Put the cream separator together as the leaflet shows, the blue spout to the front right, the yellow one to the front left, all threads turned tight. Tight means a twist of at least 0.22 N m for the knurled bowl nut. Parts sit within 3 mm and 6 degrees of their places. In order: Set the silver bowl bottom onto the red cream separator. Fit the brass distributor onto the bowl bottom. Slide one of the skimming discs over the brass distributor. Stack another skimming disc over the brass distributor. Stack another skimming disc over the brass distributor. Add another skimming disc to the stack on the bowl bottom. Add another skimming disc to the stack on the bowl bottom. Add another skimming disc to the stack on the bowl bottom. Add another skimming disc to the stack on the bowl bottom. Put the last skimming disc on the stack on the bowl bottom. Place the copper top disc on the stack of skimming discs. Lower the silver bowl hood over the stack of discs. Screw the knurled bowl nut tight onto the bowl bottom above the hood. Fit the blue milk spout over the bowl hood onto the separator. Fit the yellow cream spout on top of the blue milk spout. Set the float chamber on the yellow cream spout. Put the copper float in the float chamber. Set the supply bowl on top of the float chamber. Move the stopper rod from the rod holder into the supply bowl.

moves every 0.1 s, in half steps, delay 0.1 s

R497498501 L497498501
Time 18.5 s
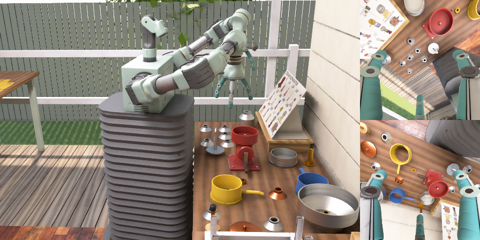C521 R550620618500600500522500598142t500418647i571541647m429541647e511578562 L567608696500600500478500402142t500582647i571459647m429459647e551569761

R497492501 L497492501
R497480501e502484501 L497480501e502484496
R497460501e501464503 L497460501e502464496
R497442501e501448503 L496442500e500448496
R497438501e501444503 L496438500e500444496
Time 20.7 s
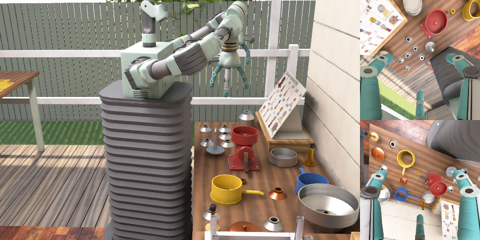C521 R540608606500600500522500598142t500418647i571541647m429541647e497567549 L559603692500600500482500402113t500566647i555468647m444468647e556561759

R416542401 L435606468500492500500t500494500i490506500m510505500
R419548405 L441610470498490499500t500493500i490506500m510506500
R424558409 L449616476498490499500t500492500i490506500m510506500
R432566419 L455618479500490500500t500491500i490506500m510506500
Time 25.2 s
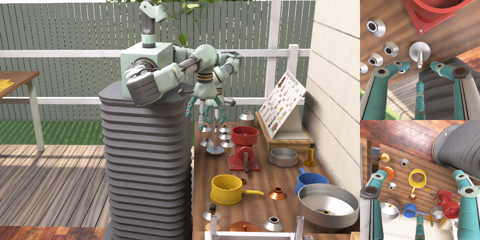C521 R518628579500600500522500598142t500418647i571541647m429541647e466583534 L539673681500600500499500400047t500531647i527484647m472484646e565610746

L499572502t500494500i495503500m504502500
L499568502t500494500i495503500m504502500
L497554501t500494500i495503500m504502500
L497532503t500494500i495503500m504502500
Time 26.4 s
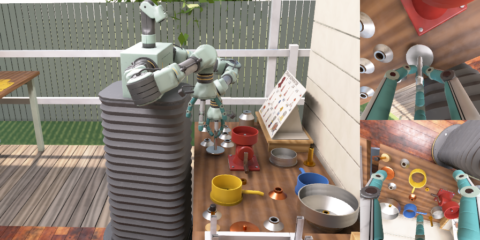C521 R519628579500600500522500598142t500418647i571541647m429541647e467583534 L539687681500600500499500400015t500514647i514492648m485492647e563619746

Lm505502500
Lm505502500
Li499500500m505503500
Lt500495498i494503497m505503497
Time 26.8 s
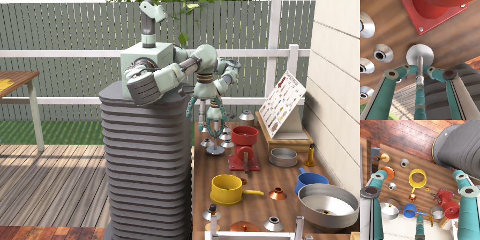C521 R518628579500600500522500598142t500418647i571541647m429541647e467583534 L539687682500600500499500400013t500516647i514492647m490494648e563619746

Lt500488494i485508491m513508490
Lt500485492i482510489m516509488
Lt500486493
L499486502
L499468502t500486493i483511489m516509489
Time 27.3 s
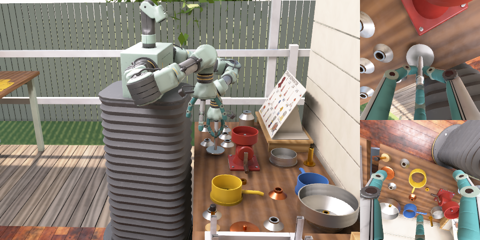C521 R519628579500600500522500598142t500418647i571541647m429541647e467583534 L539688682500600500499500400010t500514646i512493646m491495646e563619746

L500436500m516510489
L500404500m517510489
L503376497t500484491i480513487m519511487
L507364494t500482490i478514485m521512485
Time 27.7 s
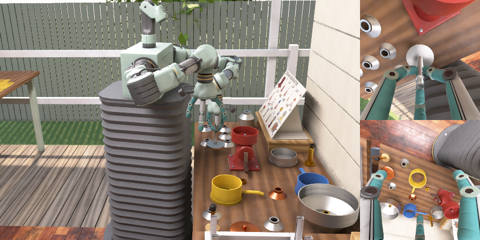C521 R519628579500600500522500598142t500418647i571541647m429541647e466583534 L540674681500600500499500400010t500514646i512493646m491495646e565610746

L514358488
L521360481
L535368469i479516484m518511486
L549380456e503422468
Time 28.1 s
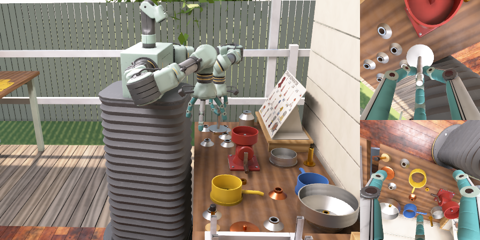C521 R519628579500600500522500598142t500418647i571541647m429541647e466583534 L543651678500600500499500400008t500514646i511491646m494496644e567594744

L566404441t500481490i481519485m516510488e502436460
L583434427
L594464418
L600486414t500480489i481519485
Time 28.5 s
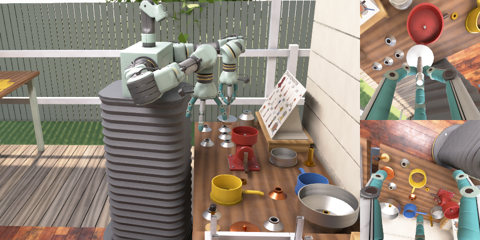C521 R519628579500600500522500598142t500418647i571541647m429541647e466583534 L556639666499600501499501400008t500515646i511492646m494496644e567584735

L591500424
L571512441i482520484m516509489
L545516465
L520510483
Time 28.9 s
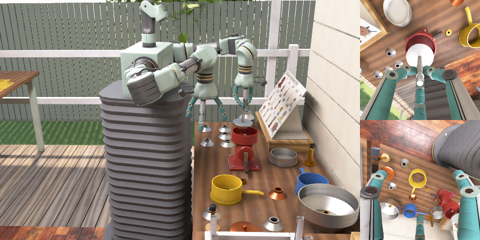C521 R519628579500600500522500598142t500418647i571541647m429541647e466583534 L570641655499600501499501400008t500515646i511492646m494496644e567583725

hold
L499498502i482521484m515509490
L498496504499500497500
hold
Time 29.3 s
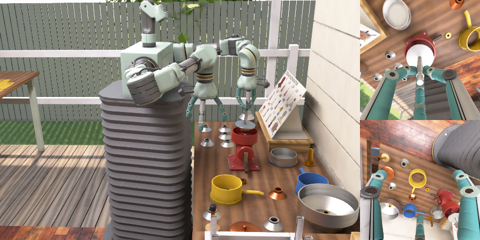C521 R519628579500600500522500598142t500418647i571541647m429541647e466583534 L571641654500600500499500400008t500515646i512492646m494496645e567584724

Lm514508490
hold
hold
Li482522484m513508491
